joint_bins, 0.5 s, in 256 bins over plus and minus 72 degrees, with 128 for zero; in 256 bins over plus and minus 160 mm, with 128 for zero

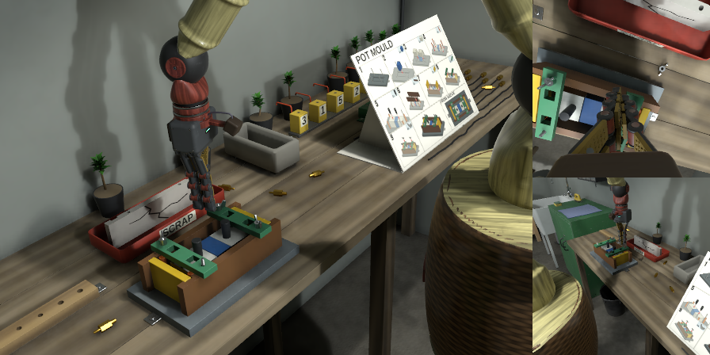R joints -5 29 16 97 0 37 6, 614 51 119, 0 0 -100, -2 -100 0, 0. Torso joints 248. Camera 144 901 693, 32 -81 -49, -94 -33 -7

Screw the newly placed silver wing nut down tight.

130 122 129 134 128 127 126 50 128
